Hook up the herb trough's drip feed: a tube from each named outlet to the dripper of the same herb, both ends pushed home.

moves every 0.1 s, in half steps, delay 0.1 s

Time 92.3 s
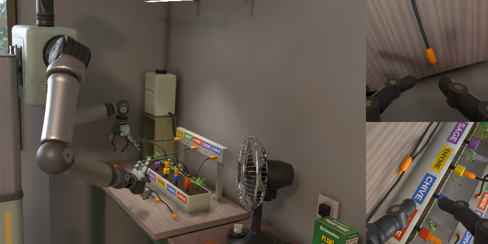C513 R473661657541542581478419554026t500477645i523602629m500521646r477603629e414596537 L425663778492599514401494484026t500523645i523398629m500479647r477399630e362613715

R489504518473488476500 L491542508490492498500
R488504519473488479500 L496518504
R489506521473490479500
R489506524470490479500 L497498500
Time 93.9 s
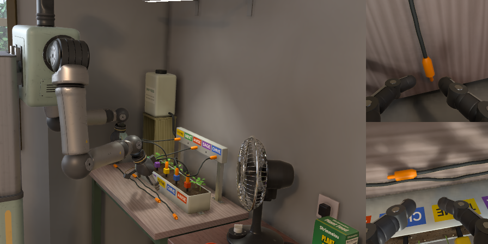C513 R478669683537586535449488585026t500477645i523602629m500521646r477603629e419616581 L423674781492600505403493478026t500523645i523398629m500479647r477399630e364613717

hold
hold
hold
hold
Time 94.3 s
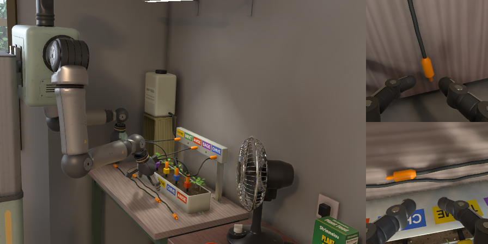C513 R478670684535587534449487585026t500477645i523602629m500521646r477603629e418616583 L423674781492600505403493478026t500523645i523398629m500479647r477399630e364613717

hold
R500498497
hold
L501498499
hold
L499498499
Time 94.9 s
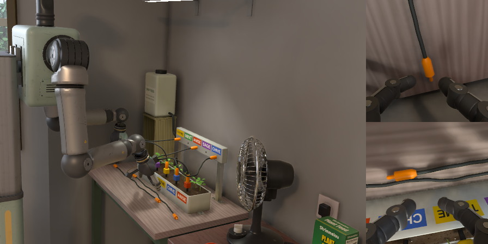C513 R479670684535587534449487585026t500477645i523602629m500521646r477603629e418616583 L423674781492600505403493478026t500523645i523398629m500479647r477399630e364613717

hold
R503504500
R510514502
R517528506501502501500
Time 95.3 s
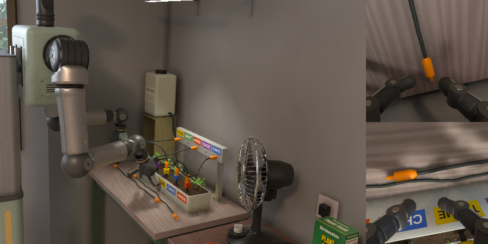C513 R479671684535587534449487585026t500477645i523602629m500521646r477603629e418616583 L423674781492600505403493478026t500523645i523398629m500479647r477399630e364613717

R519538509
R511538506
R497532497
R482520487500502500500
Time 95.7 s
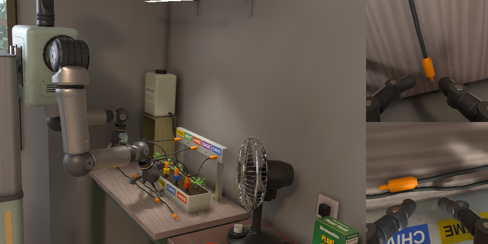C513 R482679686535588534450487586026t500477645i523602629m500521646r477603629e418616587 L423674781492600505403493478026t500523645i523398629m500479647r477399630e364613717

R470508479501506501500
R463500477501514507500
R461500476499524514500
R463498477499530517500
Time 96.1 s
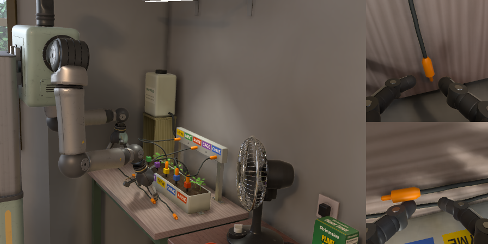C513 R476681681534589531458484589025t500478645i523602629m500521646r477603629e415616584 L423674781492600505403493478026t500523645i523398629m500479647r477399630e364613717

R463498477499532517500t500499500e474500507
R464496479499532514500e481500506
R468488480498530513500
R475478482500526511500
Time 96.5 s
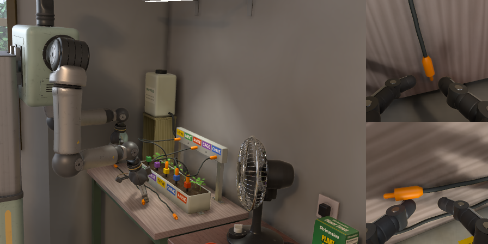C513 R468680677529593523482481597026t500477645i523602629m500521646r477603629e410616585 L423674781492600505403493478026t500523645i523398629m500479647r477399630e364612717

R488466490501518510500
R493468493500516511500
R495478494499522517500
R493486493501528521500
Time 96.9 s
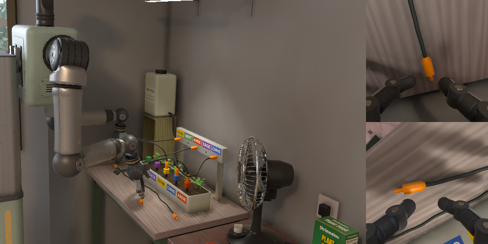C513 R465674674524595519499481598026t500477645i523602629m500521646r477603629e410616585 L423674781492600505403493478026t500523645i523398629m500479647r477399630e364613717

R492490491499530523500
R493492490496530520500
R498494491495532515500
R500494492494534514500
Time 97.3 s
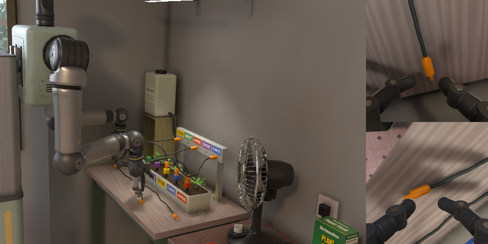C513 R464672673512598514524484596026t500477645i523602629m500521646r477603629e409617590 L423674781492600505403493478026t500523645i523398629m500479647r477399630e364613717

R499496493492534512500
R500496494491534508500
R502494496493536507500
R502496496493536507500
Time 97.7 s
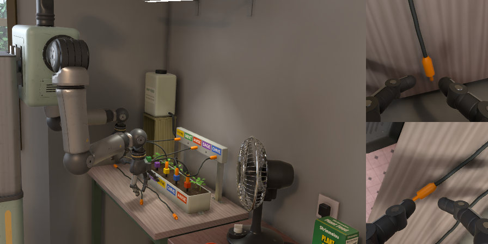C513 R464672672507600505550492586026t500477645i523602629m500521646r477603629e417616593 L423674781492600505403493478026t500523645i523398629m500479647r477399630e364613717

R500498497491536505500
R500500497491534505500
R503500497493534504500
R503500500493536504500
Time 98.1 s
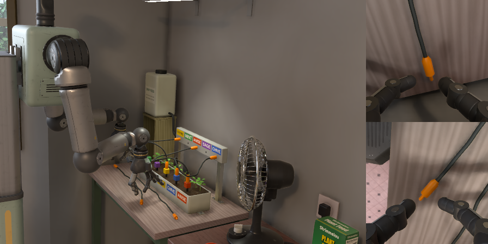C513 R464672671502600498571500570026t500477645i523602629m500521646r477603629e424616595 L423674781492600505403493478026t500523645i523398629m500479647r477399630e364613717

R503500500493536504500
R503500500493532504500
R501502499494524503500
R501500499496516501500
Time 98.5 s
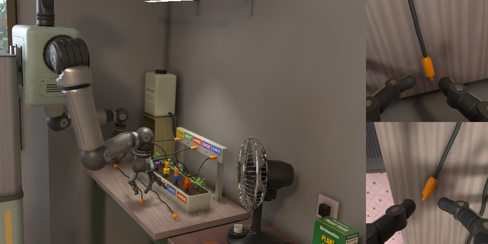C513 R465672672498600492587506550026t500477645i523602629m500521646r477603629e429614599 L423674781492600505403493478026t500523645i523398629m500479647r477399630e364613717

hold
hold
hold
R500514503500508500500t500501500m500499500 L499512493t500498499m500502499
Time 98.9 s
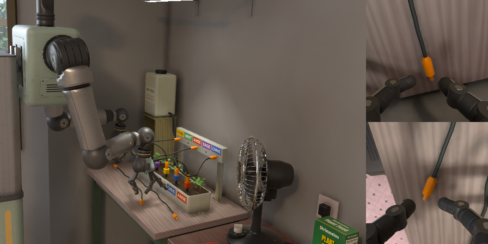C513 R465672672497600491589507545026t500477645i523602629m500521646r477603629e431614601 L423674781492600505403493478026t500523645i523398629m500479647r477399630e364613717

R501528510503516500500t500505499i500499501m500493498r500498501 L500526489500502500500t500494498i500502502m500508497r500501500
R500532511503514500500t500501500i500501500m500499500r500499500 L499532490t500498500i500499500m500502500r500499499
R500532506500510500500t500503499i500500501m500495499 L497530494t500495499i500502502m500507498r500500499
R500530500t500500501i500501500m500502501r500502499 L499526496t500501501i500500499m500497502r500496497
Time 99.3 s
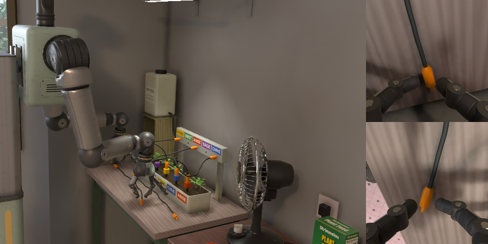C513 R465678674496600492593507537021t500479645i523603629m500518646r477601630e426614605 L423680779492600505403493479019t500520644i523398629m500483645r477401632e362613718

R499526499r500501500 L500522497m500497501
R499518499 L500514497i500498498r500497498
R500510497r500499501 L499508499i500498498r500496496
Lr500498498
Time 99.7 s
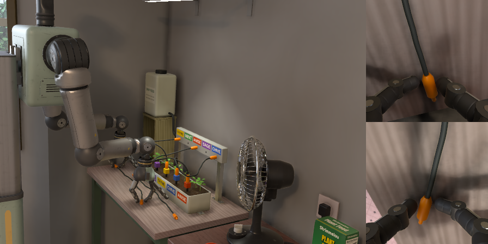C513 R466683674496600492593506536020t500479645i523603629m500517645r477603629e422614609 L424684779492600505402494479019t500520645i523401632m500483645r477399631e362612720

Rm500503502 L497506497m500496502
Rt500505500m500500502 Lt500496500i500496496m500500502
Rt500506500m500498502 Lt500495500m500501502
Lt500495500m500501502
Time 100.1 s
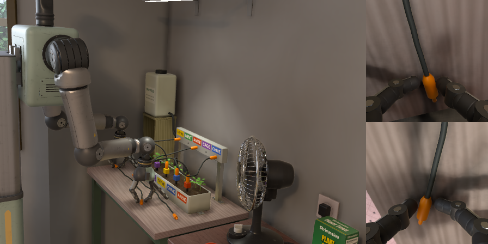C513 R466683674496600492593506536018t500480646i523603629m500516645r477602629e422614609 L424684779493600505402494479017t500519645i523402633m500484645r477398629e362612720

R496508496t500507499m500497501 Lt500495500m500502502
Rt500507499m500497501 L494506497499500501500t500497500
Rt500504500 Lt500489496i500497498m500513495r500502502
Rt500511495i500497502m500485494r500499501 Lt500478489i500500499m500529484r500506505
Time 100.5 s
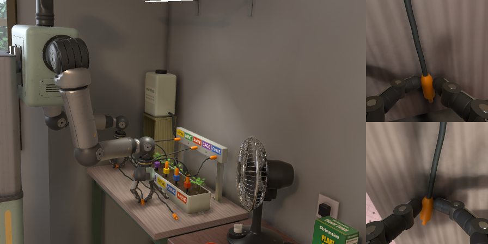C513 R466683674497600492593506536012t500486645i523603629m500515646r477602629e422614609 L424683779493600505402494479012t500515645i523402633m500486646r477398629e362612720

Rt500521488i500494505m500469483r500496503 Lt500471482i500504503m500540472
Rt500529481i500494505m500458471r500493506 Li500506505m500539473r500506505
Rt500528483i500494505m500460473r500494505 Lt500472484i500506505m500540474r500506505
Ri500494505r500494505 Lt500473484i500507505r500507505
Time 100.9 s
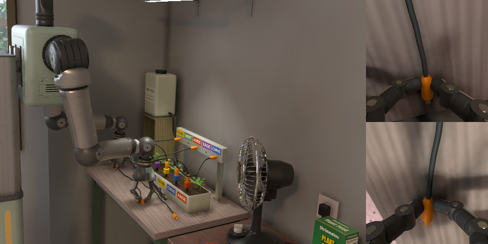C513 R465683674496600492593506536007t500488643i523597634m500513644r477598633e422614609 L423684779493600505402494479007t500512644i523405635m500488644r477404635e362612720

Ri500493505m500460474r500494505 Lm500539474r500507505
Ri500493504r500494504 Li500505503
Ri500493504 Li500505503r500505503
Ri500493504r500496503 Li500506503r500503502
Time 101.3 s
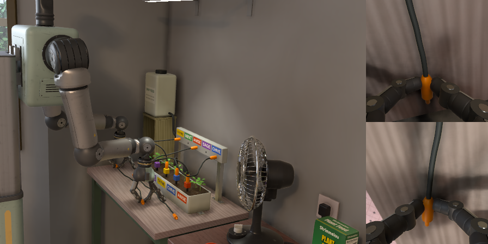C513 R465683674496600492593506536007t500488643i523590638m500513644r477592638e422614609 L423684779493600505402494479007t500512644i523410639m500488644r477411640e362612720

Ri500493504r500494504
R500500497 L499498496i500506504r500502501
R500490497i500493504r500498502 L499490496i500507504r500501500
R496474496500498500500 L499476496500500500500
